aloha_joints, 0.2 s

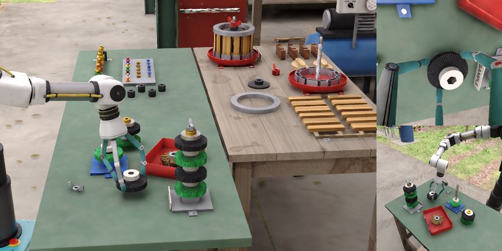R joints 62 54 -77 88 -117 73 -120, 575 -301 49, 19 -8 -98, 90 -39 21, 82, tips 0 -28 202, 50 29 200, -49 29 200. Torso joints 432. Base. Camera 889 -1899 947, -7 91 -41, 100 8 0
[1.082, 0.934, -1.350, 1.531, -2.049, 1.267, -2.091, 0.47, 0.000, -0.028, 0.202, 0.050, 0.029, 0.200, -0.049, 0.029, 0.200, 0.432, 0.000, 0.000, 0.000]

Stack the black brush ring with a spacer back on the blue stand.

[1.156, 0.967, -1.324, 1.658, -2.007, 1.385, -2.064, 0.39, 0.000, -0.020, 0.201, 0.037, 0.022, 0.200, -0.037, 0.022, 0.200, 0.432, 0.000, 0.000, 0.000]
